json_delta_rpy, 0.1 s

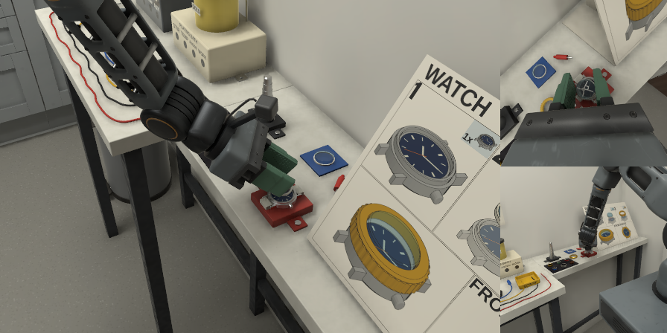R 613 -7 62, 75 -38 -54, -46 -89 -1, 32. Camera 386 -519 578, 24 70 -67, 95 -32 1

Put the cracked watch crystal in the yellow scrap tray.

{"arm": {"position": {"x": -5.4, "y": 16.2, "z": 7.2}, "rotation": {"roll": -0.4, "pitch": 0.3, "yaw": 2.0}, "grip": 0.29}}
